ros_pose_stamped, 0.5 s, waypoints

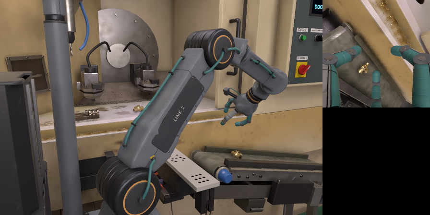R 573 284 972, -8 71 -70, 93 31 20, 65, tips 0 -41 147, 35 20 147, -35 20 147. Camera -68 -499 1238, 38 90 -22, 92 -39 0
pose: {position: {x: 0.5728, y: 0.2842, z: 0.9720}, orientation: {x: -0.507, y: -0.769, z: -0.298, w: 0.251}}
gripper: {position: 0.0646}
thumb: {thumb_x: 0.0000, thumb_y: -0.0406, thumb_z: 0.1469}
index: {index_x: 0.0346, index_y: 0.0199, index_z: 0.1466}
middle: {middle_x: -0.0351, middle_y: 0.0202, middle_z: 0.1466}

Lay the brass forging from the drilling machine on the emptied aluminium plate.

pose: {position: {x: 0.4868, y: 0.3421, z: 1.0518}, orientation: {x: -0.449, y: -0.808, z: -0.290, w: 0.247}}
gripper: {position: 0.0651}
thumb: {thumb_x: 0.0000, thumb_y: -0.0414, thumb_z: 0.1465}
index: {index_x: 0.0348, index_y: 0.0202, index_z: 0.1466}
middle: {middle_x: -0.0352, middle_y: 0.0207, middle_z: 0.1466}
